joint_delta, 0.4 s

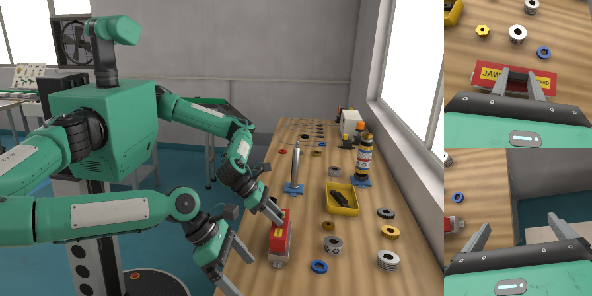R joints 91 79 -100 118 -124 52 50, 600 -420 976, 65 2 -76, 3 -100 0, 110. L joints 71 8 -89 95 24 -87 -93, 647 -84 917, 74 0 -67, -1 -100 0, 35. Torso joints 631. Base. Camera 694 -945 1467, -24 91 -35, 97 25 -1

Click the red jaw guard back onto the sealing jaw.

R500499500499500500500500 L498500503489506511495490 B500500500
